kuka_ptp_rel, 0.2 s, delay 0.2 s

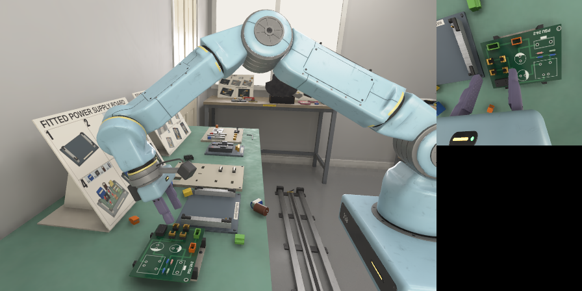R joints 4 57 26 77 -42 90 -3, 591 112 80, -42 -1 -91, 0 100 -1, 48. Torso joints 584. Camera 433 580 383, 12 -95 -29, -99 -13 2

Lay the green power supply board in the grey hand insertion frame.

PTP_REL {A1 -0.04, A2 1.52, A3 -0.41, A4 0.09, A5 0.29, A6 -2.06, A7 0.72}
